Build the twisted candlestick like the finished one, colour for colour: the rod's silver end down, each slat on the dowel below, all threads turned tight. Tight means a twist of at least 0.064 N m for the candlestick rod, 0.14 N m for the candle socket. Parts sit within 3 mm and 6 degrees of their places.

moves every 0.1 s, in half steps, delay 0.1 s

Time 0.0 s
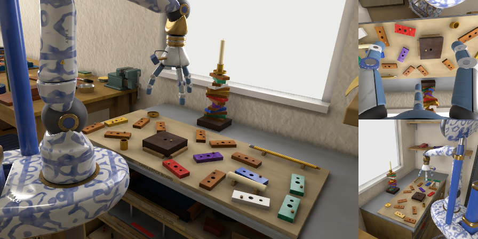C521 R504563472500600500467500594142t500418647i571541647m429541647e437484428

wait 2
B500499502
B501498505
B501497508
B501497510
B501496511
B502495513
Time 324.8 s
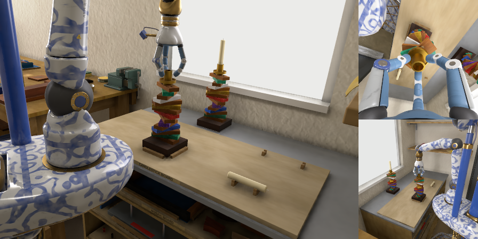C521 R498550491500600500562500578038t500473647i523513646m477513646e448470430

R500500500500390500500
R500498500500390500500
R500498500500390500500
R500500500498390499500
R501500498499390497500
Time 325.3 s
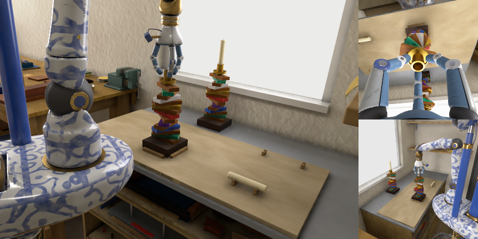C521 R498550491500600500456500590038t500473647i523513646m477513646e448470430

R500500500500390500500
R498500499500390500500
R500500500500390500500
R500498500500390500500
R500500500499390497500
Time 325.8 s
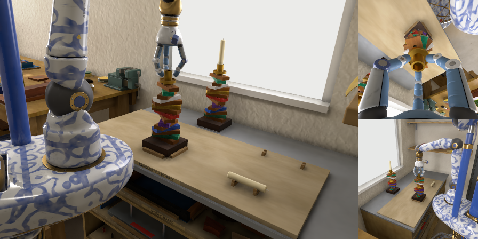C521 R498550491500600500402500520038t500473647i523513646m477513646e448470430

R500500500499390497500
R500500500500396500500
R500500500500434500500
R500500500500476500500
hold
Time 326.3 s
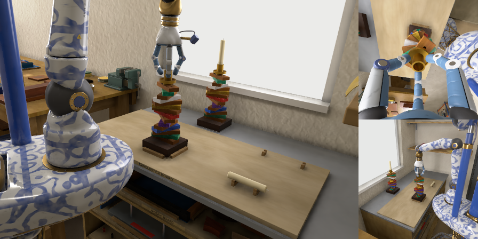C521 R498550491500600500417500444038t500473647i523513646m477513646e448470430

hold
hold
hold
R501500498
hold
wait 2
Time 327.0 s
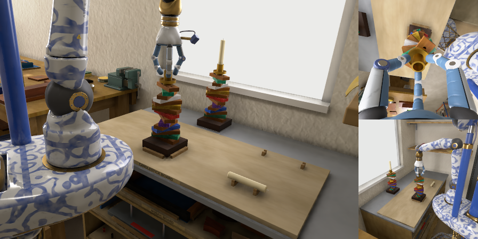C521 R498550491500600500418500443038t500473647i523513646m477513646e448470430

R500500500t500506499i496498500m504498500
hold
R500502500t500506499m504498500
Rt500505500i496498500m504498500
Ri496498500m504498500
Rt500499500i496498500m504498500
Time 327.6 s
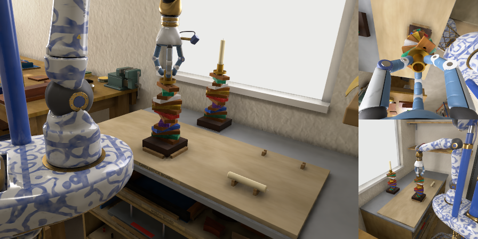C521 R498550491500600500418500443027t500480647i519511646m481511647e448470430

Rt500503499i497498499m503498499
Rt500509496i490494495m510494495
Rt500515493i484491490m517490490
Rt500516493i482490490m519489489
Rt500515493m518489490
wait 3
R500498500500524500500
R500498500500568500500
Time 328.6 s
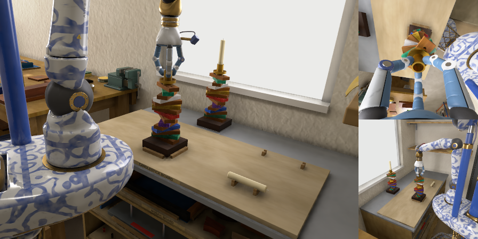C521 R498550491500600500416500445023t500481646i517510646m483510646e448470430

R498498499500598500500
R498498499500608500500
R500498500502612501500
R500498500502612501500
R500498500500610500500
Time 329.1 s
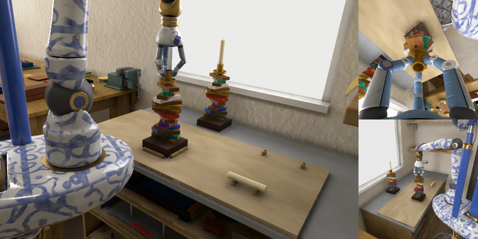C521 R498550491500600500405500533023t500481646i517510646m483510646e448470430

R500498500500610500500
R500498500502612501500
R500498500502612501500
R500498500501612503500
R500498500502610501500
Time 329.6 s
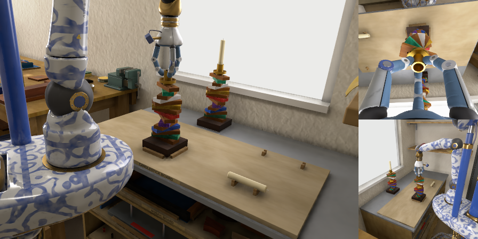C521 R498550491500600500479500598023t500481646i517510646m483510646e448470430

R500498500500610500500
R500498500500608500500
R500498500502610501500
R500498500502610501500
R500498500502612501500i483490490m517488490
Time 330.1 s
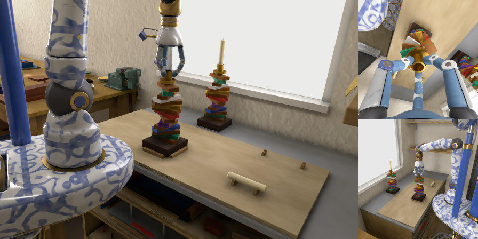C521 R498550491500600500572500569023t500481646i517510646m483510646e448470430

R500498500500610500500
R500498500500612500500
R500498500502610501500
R500498500502610501500
R500498500500610500500
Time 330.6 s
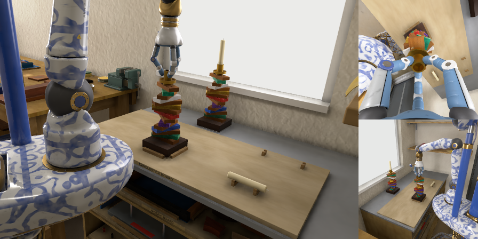C521 R498550491500600500594500465023t500481646i517510646m483510646e448470430

R500498500500612500500
R501498498500610500500
R501498498500612500500
R500498500500612500500
R500498500500610500500
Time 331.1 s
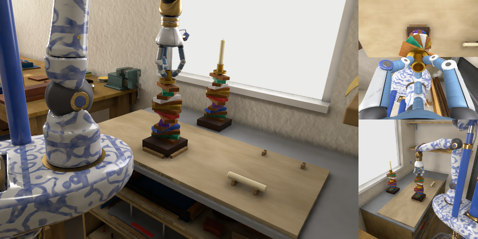C521 R498550491500600500528500404023t500481646i517510646m483510646e448470430

R500498500500610500500
R498498499500588500500
R498498499501542498500
hold
R500498500500500500500
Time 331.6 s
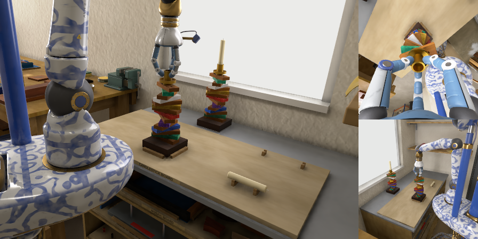C521 R498550491500600500460500408023t500481646i517510646m483510646e448470430

hold
Rt500507497i491495496m509494496
Rt500499500i500499500m501500500
R500498500500498500500i501500500m499500500
Rt500499500i501501500m499501500
R500500500500474500500t500499500i501501500m498501500
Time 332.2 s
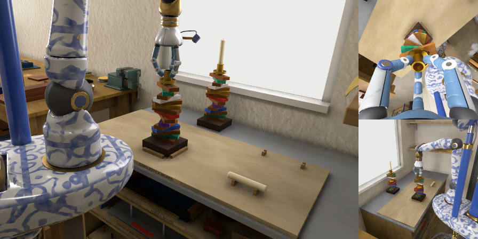C521 R498550491500600500461500408027t500479646i519511647m481511647e448470430

R500500500500432500500t500498500i502501500
R501500498500402500500t500495500i504502500m496502500
R501498498500392500500i504502500
R498498499500390500500m497502500
R498500499500392500500
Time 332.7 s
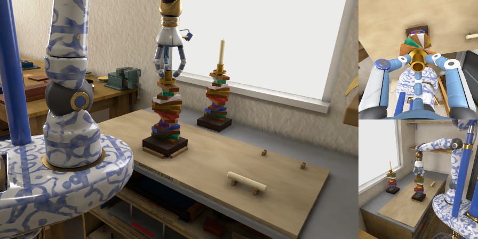C521 R498550491500600500533500406035t500474646i522513647m478512647e448470430

R500500500498390499500t500499500
R502500501498390499500
R500500500500390500500
R500500500500390500500
R500500500500390500500
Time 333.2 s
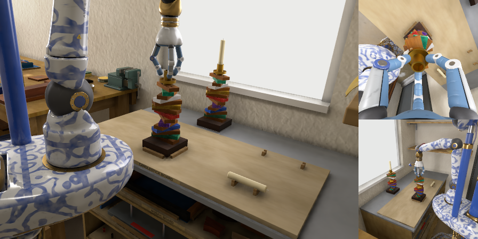C521 R498550491500600500598500478038t500473646i523513647m477513647e448470430

R500500500500390500500
R500500500500392500500
R500498500500390500500
R500498500500390500500
R500500500498390499500
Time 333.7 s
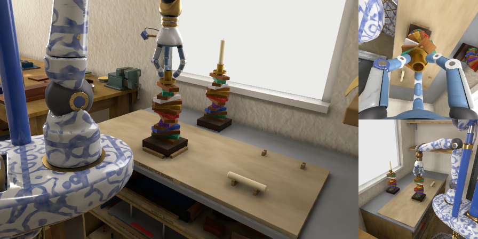C521 R498550491500600500570500572038t500473646i523513647m477513647e448470430

R500500500498390499500
R500500500500390500500
R501500498500390500500
R501500498500390500500
R500498500500390500500
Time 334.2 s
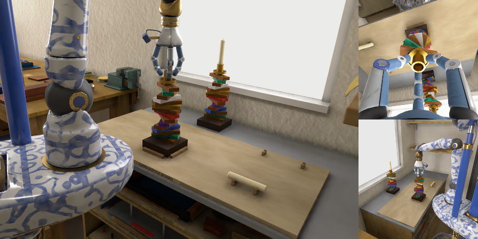C521 R498550491500600500476500597038t500473646i523513647m477513647e448470430

R499498502499390497500
R500500500499390497500
R500500500500390500500
R500500500500392500500
R500500500500392500500
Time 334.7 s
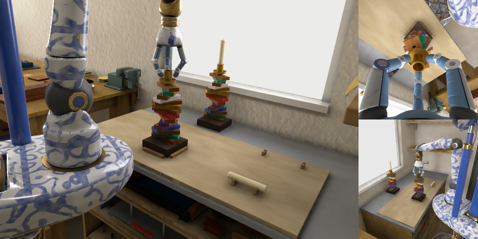C521 R498550491500600500402500521038t500473646i523513647m477513647e448470430

R498500499498414499500
R500500500500456500500
hold
hold
hold
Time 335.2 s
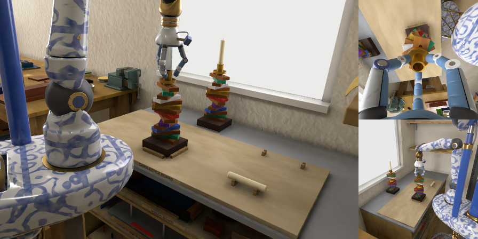C521 R498550491500600500402500482038t500473646i523513647m477513647e448470430

Rt500505500i496498500m505497500
R501498498
Rt500505500i496498500m505497500
Rt500505500i495497500m505497500
Rt500505500m505497500
Rt500499500i495497500m501499499
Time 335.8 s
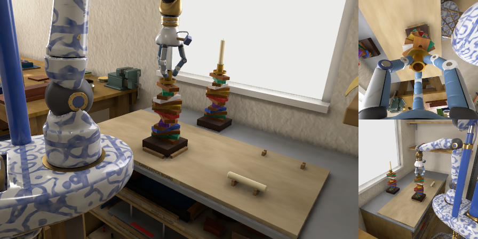C521 R498550491500600500402500482025t500480647i518510647m482510648e448470430

Rt500503498i495497498m506496497
Rt500510496i489494494m513492493
Rt500515494i484491491m519490490
Rt500511495i487493493m515492492
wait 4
R500500500500522500500
R500500500500560500500
R501498498500586500500
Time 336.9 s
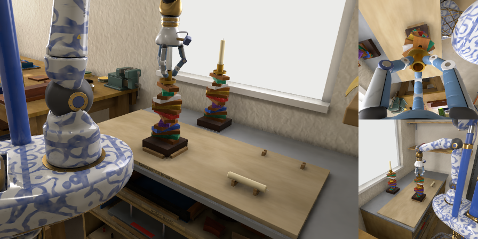C521 R498550491500600500401500488023t500481646i517509647m483510647e448470430

R501498498500596500500t500511495i486493492m514490492
R500500500500598500500t500512495i484491491m516489491
R500500500500598500500t500514494i482490490m518488490
R501498498500598500500i481490489m519488489
R501498498500596500500t500514493
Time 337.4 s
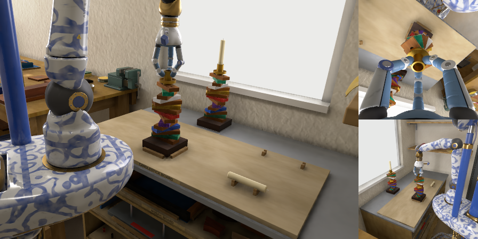C521 R498550491500600500433500574023t500481646i517509646m484510647e448470430

R500500500502598501500m519487489
R500498500502598501500
R500498500500598500500
R500500500500598500500
R501498498502598501500
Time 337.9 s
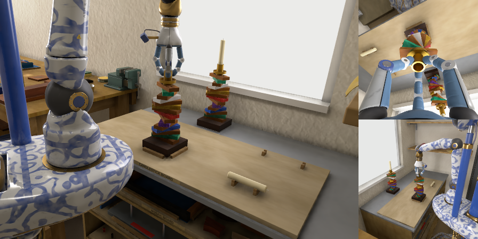C521 R498550491500600500507500600022t500481646i517509646m484510647e448470430

R501498498502598501500
R500500500500588500500
R500498500500570500500
R501498498502558501500
R501498498502554501500t500512495i484492491m515489491
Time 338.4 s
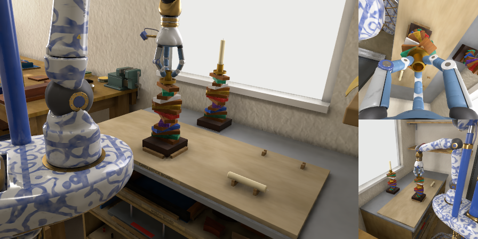C521 R498550491500600500578500563022t500481646i517509646m484510647e448470430

R500498500500552500500t500510496i486495493m512490493
R500498500500554500500t500512495i483495492m513488492
R500500500500546500500t500513494i480494490m514486491
R500500500500532500500t500515493i478494488m515485489
R500498500500484500500i478494489m515484490
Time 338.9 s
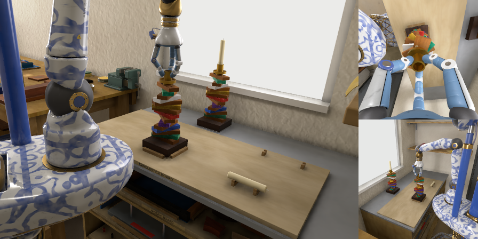C521 R498550491500600500598500517023t500480646i519507646m485511646e448470430

hold
Ri478494489
hold
hold
R500500500500516500500
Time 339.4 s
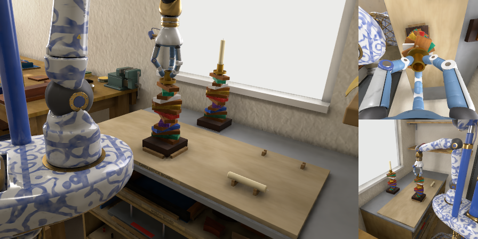C521 R498550491500600500596500527023t500481646i517509646m484510647e448470430

R500500500500532500500
R500498500500538500500
R500500500500536500500m515483489
R500500500500524500500
Ri477496489m514482489
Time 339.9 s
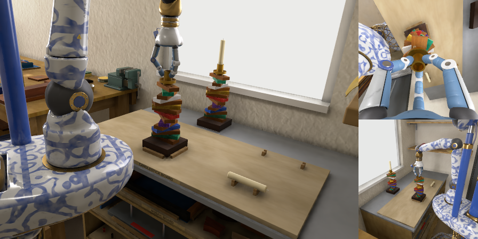C521 R498550491500600500600500501023t500480646i519507646m485511646e448470430

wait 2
Rt500508497i488497495m508492495
Rt500499500i500499500m501500500
Ri501500500m499500500
Rt500498500i501501500m498500500
Rt500498500i501502500m498500500
Rt500498500i502502500m497500500
Rt500494500i504505500m492502500
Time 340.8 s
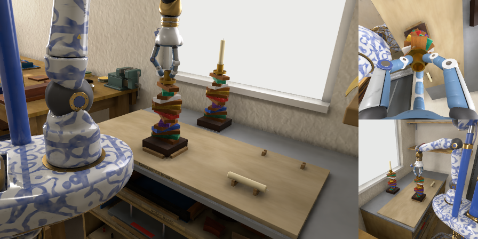C521 R498550491500600500600500500028t500477647i521508647m484513647e448470430

Rt500495500i503505500
Rt500497500m495501500
hold
Ri500501500
R500498500i500501500
Rm499500500
hold
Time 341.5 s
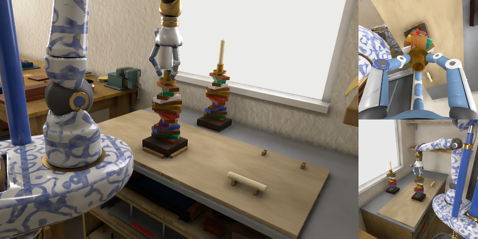C521 R498550491500600500600500499040t500472647i524514647m476514647e448470430

R501492498
R501482498
R502462494500502500500
R505438484500506500500
R516430460500520500500
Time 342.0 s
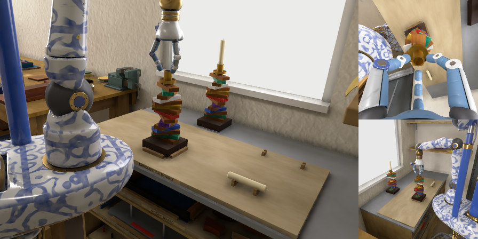C521 R499544490500600500600500498040t500472647i524514647m476514647e447470429

R531438430500542500500
R546470411500560500500
R559512409500574500500
R564548420499576502500
R566568431499568502500
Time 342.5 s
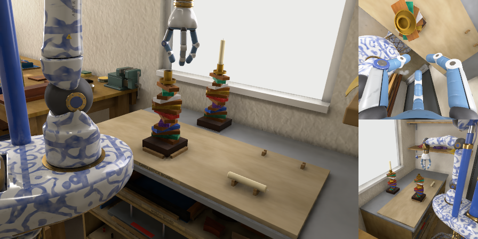C521 R510537471500600501587500451040t500472647i524514647m476514647e444469424

R566580438500564500500
R565586444498566499500
R563590448498570499500
R564590449499570497500
R563590448499572497500
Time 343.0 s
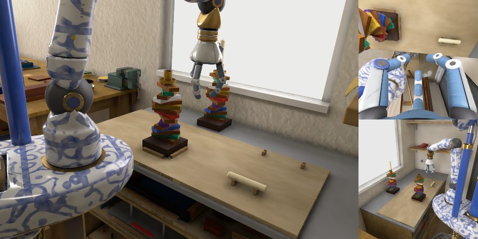C521 R527559455499600500541501409040t500472647i524514647m476514647e454470427

R563588448499572497500
R564590449499572497500
R563590450499568497500
R564590449499564497500
R564590449499558497500
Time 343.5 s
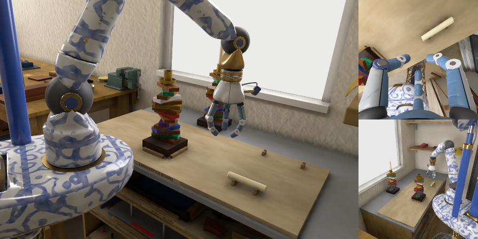C521 R544583442499600500477500403040t500472647i524514647m476514647e473477433

R560584451500552500500
R552576457500542500500
R540560468499530497500
R527540480499518497500
R516522489499510497500
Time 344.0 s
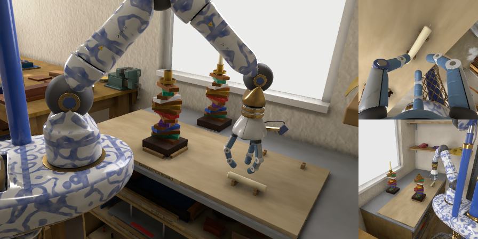C521 R558603430499600500441500419040t500472647i524514647m476514647e495490436

hold
hold
hold
hold
Rt500492500i495497500m505497500
hold
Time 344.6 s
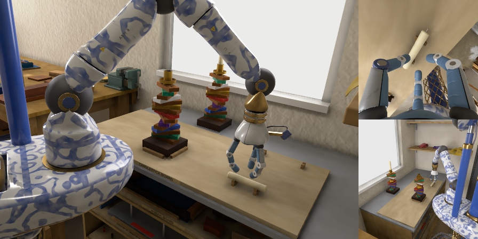C521 R559604430500600500439500421040t500472647i524514647m476514647e495491436

Ri495497500m506497500
hold
hold
hold
hold
hold
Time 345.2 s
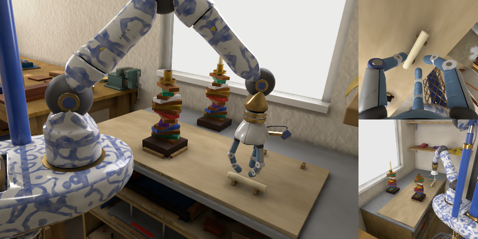C521 R559604430500600500439500420036t500464647i519511647m482511647e495491436

hold
R500510500
R500524500
R499540502
R499550502500498500500
R499544502
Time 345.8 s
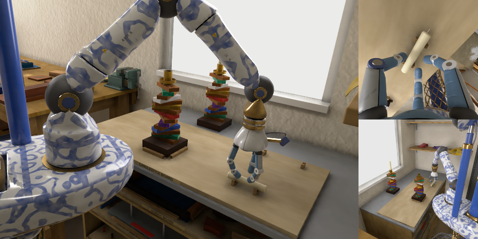C521 R559610430500600500440500420036t500464647i519510647m482511647e497493436

R499532502
R498516499
hold
hold
hold
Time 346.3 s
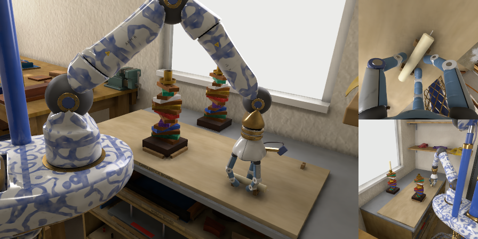C521 R559616430500600500440500420036t500464647i519510647m482511647e501496436

Rt500509503i494497501m506496501
Rt500507503
Rt500507503i494497501m506496501
Rt500512500i492496499m508495498
Rt500513499i493496499
Rt500515498m504497499
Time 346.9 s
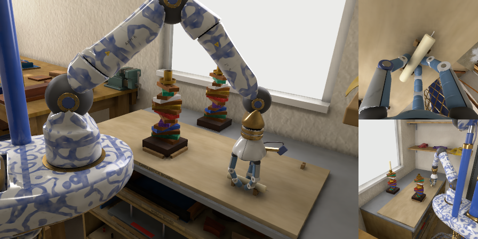C521 R559616430500600500440500420017t500475651i510507648m490506648e501496436

Rt500517496i495495498m506496498
R498500499t500517495i493493496m508493497
Ri491490494m509490495
Ri490488492m510488493
Ri490486492m508487493
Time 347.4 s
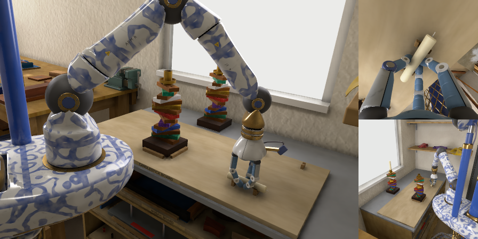C521 R559616430500600500440500420013t500477652i508506648m493506648e501496436

Ri491485492m506486493
R498496499
R500486500
R499470502
R495444504502498501500
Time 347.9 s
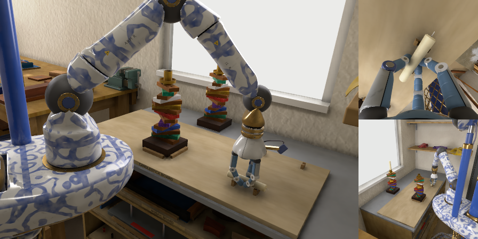C521 R559613430500600500440500420012t500476652i507505647m493504647e499495436

R489422510505492503500
R479404522516476505500
R468396532525462509500
R462392537530456512500
R461392542530456512500
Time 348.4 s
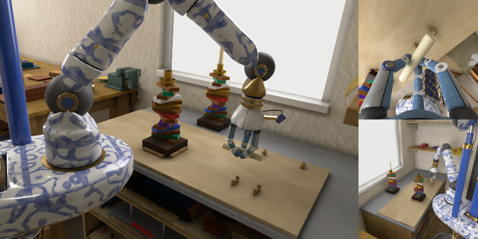C521 R553591435494599512457509410012t500476652i507505647m493504647e489486432

R460394543533454507500
R457394544538452503500
R457396544540452500500
R458400547543452499500
R455406547548450493500
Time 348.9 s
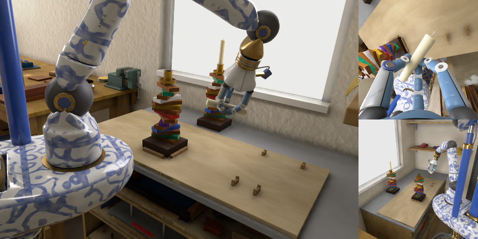C521 R542562448481591538497538407012t500476652i507505647m493504647e478478425

R454410549552450486500
R449412553555450481500
R447418556557450478500
R448432555562452471500
R449448553566454464500
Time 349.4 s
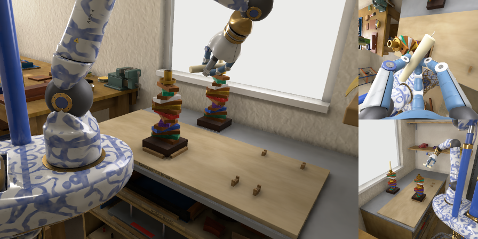C521 R527537464470567568547573450012t500475652i507505647m493504647e467474421

R449458553567460460500
R447466556566464457500
R452478552566468453500
R459488545566474450500
R456496546565480447500
